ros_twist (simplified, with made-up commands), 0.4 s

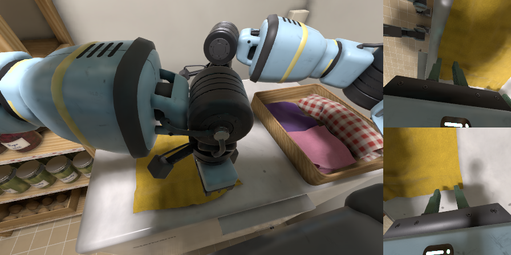R 543 -176 56, 0 1 -100, 100 -2 0, 34. L 341 -87 64, 0 0 -100, 100 -1 0, 27. Base. Camera 212 -21 391, 65 -18 -74, -26 -96 0

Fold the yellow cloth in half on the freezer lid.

right_twist: {linear: {x: -0.052, y: 0.006, z: 0.027}, angular: {x: 0.00, y: -0.01, z: 0.00}}
right_gripper: {position: 0.038}
left_twist: {linear: {x: 0.057, y: 0.116, z: 0.031}, angular: {x: -0.01, y: -0.01, z: 0.00}}
left_gripper: {position: 0.033}
cmd_vel: {linear: {x: 0.000, y: 0.000}, angular: {z: 0.000}}
